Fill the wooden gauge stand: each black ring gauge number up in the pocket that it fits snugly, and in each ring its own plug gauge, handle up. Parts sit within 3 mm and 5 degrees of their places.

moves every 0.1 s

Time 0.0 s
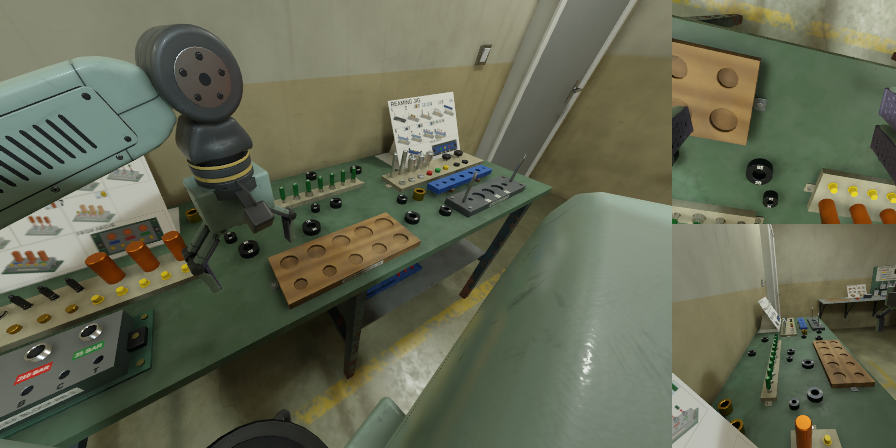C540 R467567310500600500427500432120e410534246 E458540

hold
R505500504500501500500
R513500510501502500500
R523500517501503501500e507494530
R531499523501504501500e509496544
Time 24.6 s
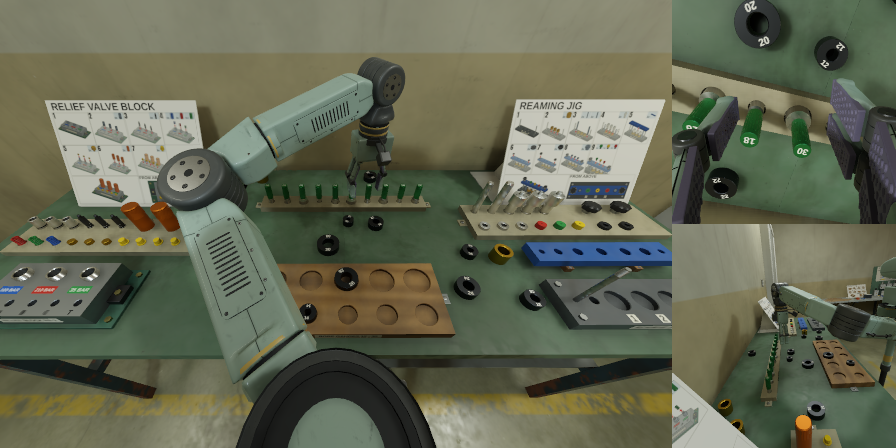C546 R519589377498600502403499475065e452551321 E500546

R513499555500508500500
R513505555500508500500
R513512554501508500500
R511521551501507500500
R511526548501506500500
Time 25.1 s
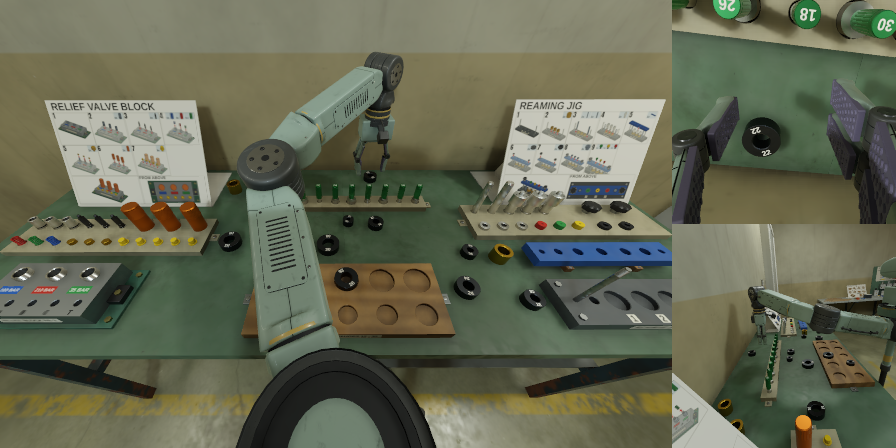C546 R525593404500600500401500488065e475554332 E500546

R510527543501506500500
R509524539501506500500
R506519529501505500500
R505513521501504500500
R502507512501503501500
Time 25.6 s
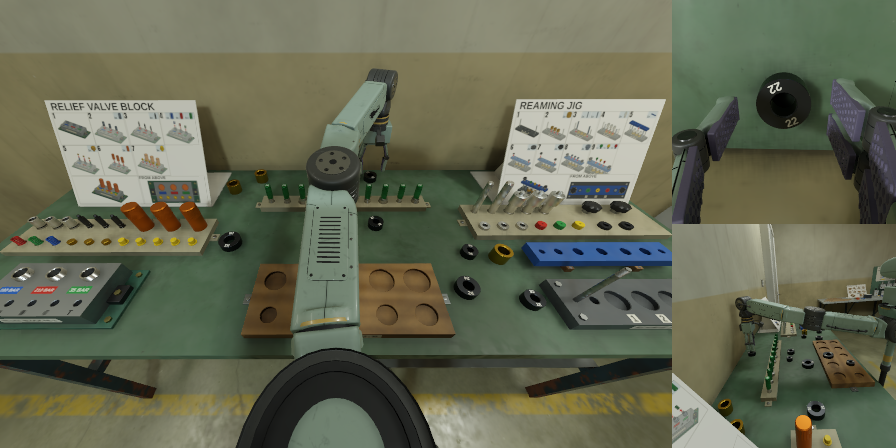C546 R529603421501600499400501498065e500559337 E500546

hold
hold
hold
hold
hold
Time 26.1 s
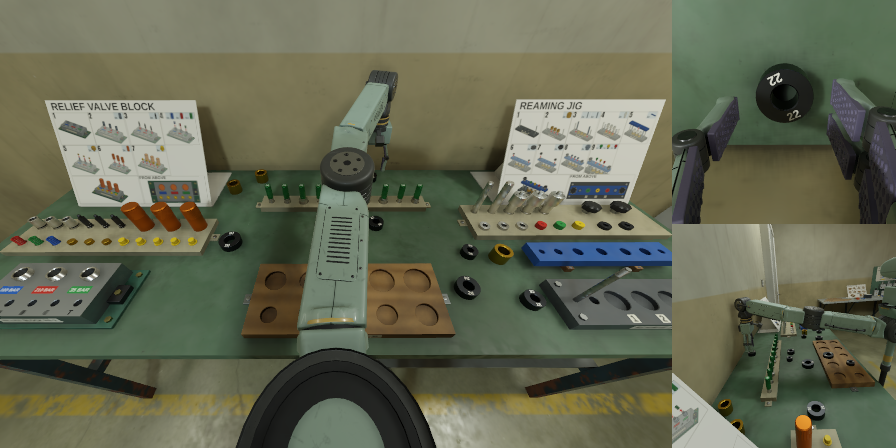C546 R529604422500600500400500499065e504560337 E500546

R500508500
R499515500
R499517500
R499513500500500500472
R501508500
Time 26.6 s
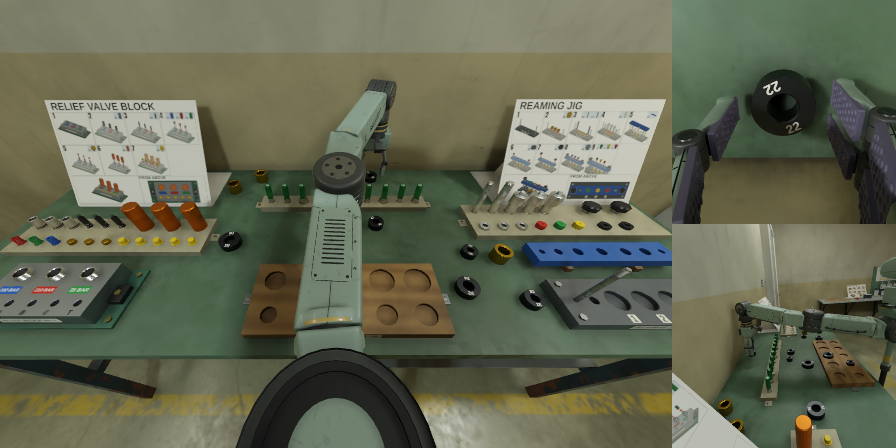C546 R529610422500600500400500499064e500562338 E500546

R500505500
hold
hold
hold
hold
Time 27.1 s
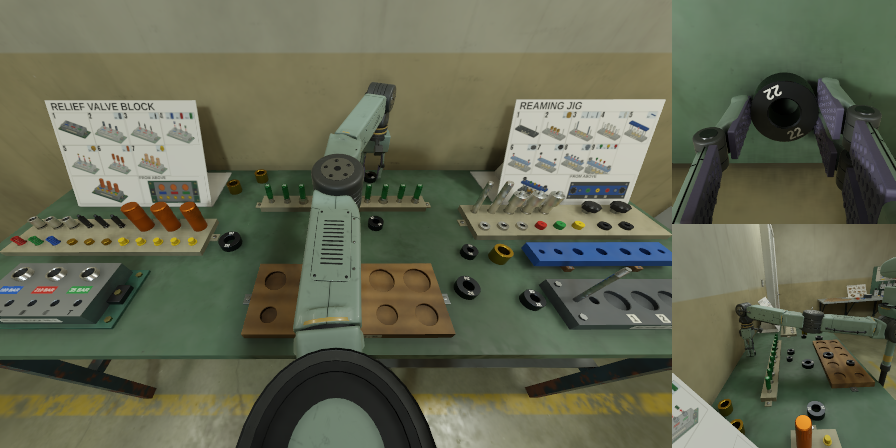C546 R529611422500600500400500499046e500563338 E500546

hold
R499499500
hold
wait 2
R499488498
R497477495
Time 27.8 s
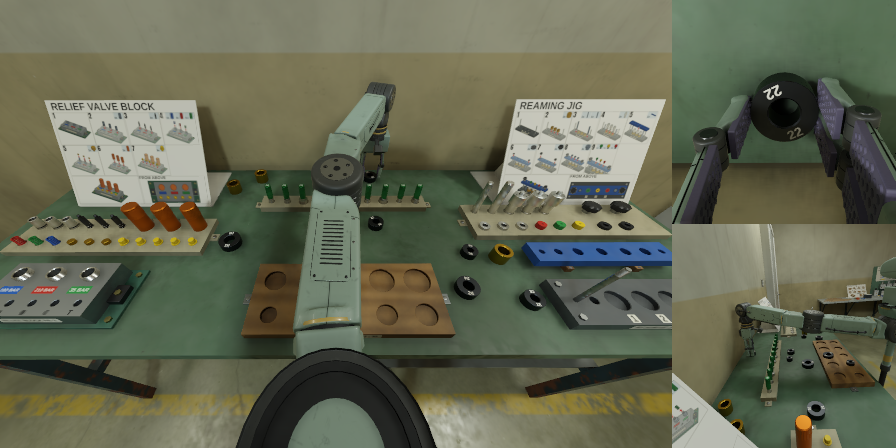C546 R528610422500600500400500499046e500563338 E500546

R490468484500501500500
R484467472500502499500
R477468463500502499500
R474468458499502499500
R472470455499502500500
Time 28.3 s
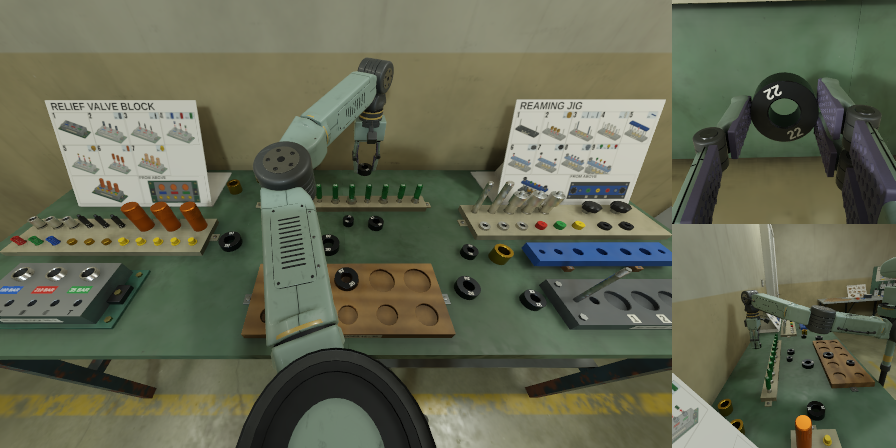C546 R520594408500600501400500502046e475555332 E500546

R472473454498502500500
R471481452498503500500e450486472
R470491450498503500500e450485467
R469497449499503500500e450490464
R469501448e453497463
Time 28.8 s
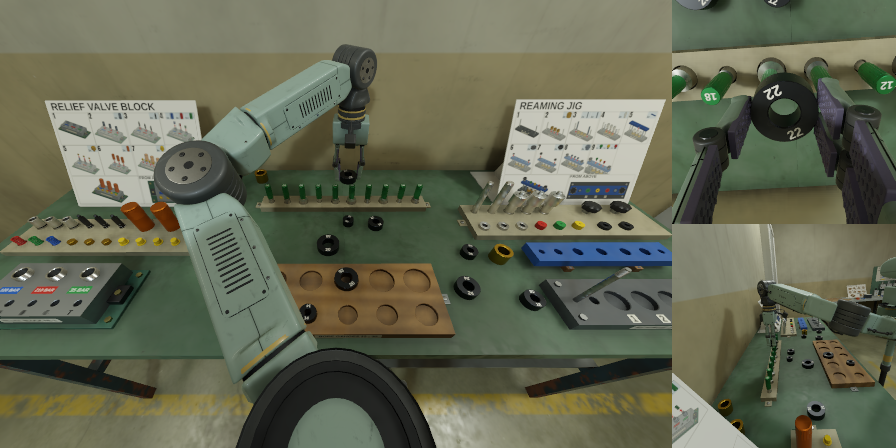C546 R505586384499600501400499506046e448548317 E500546

R469503449498503499500
R469505450498503500500
R469506450499503500500
R469507449499503500500e464506456
R469507450e468497449
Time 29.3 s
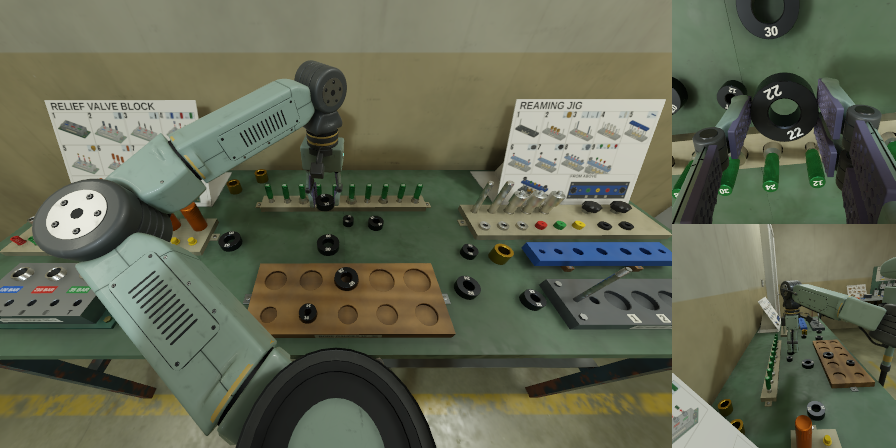C546 R490589358500600501401500511046e428550296 E500546

R468508449498503500500e471494444
R469507448
R470507449499503499500
R470507451e479515444
R470508451499502500500e486502436
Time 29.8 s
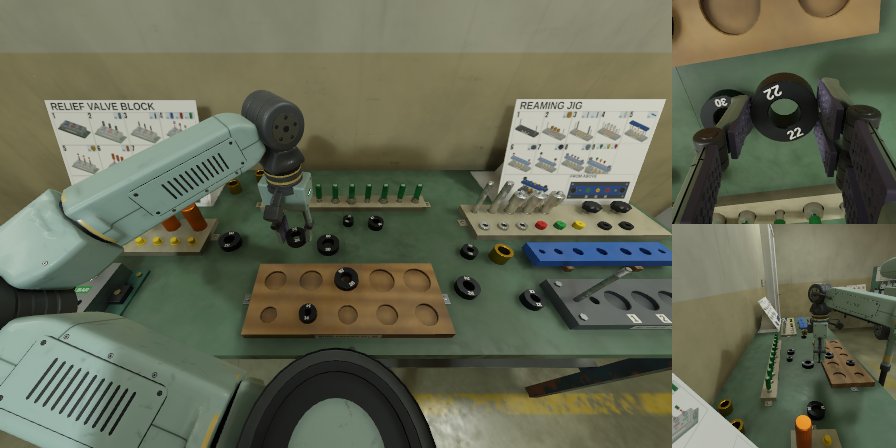C546 R475593332500600501401500515046e415553267 E500546

R473510455499502500500e492500439
R477512463499502500500e494508450
R485516476
R493517489
R499512497
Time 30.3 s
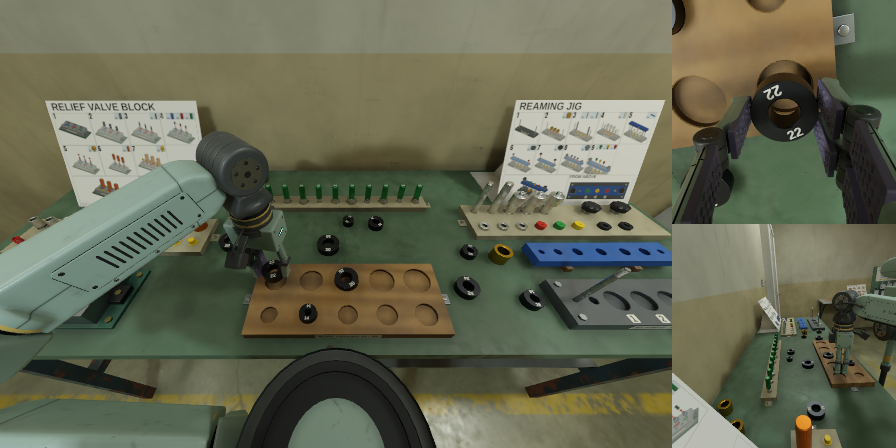C546 R465600316500600500401500517046e412558245 E500546

R500504499
hold
hold
R500505500
R499511500
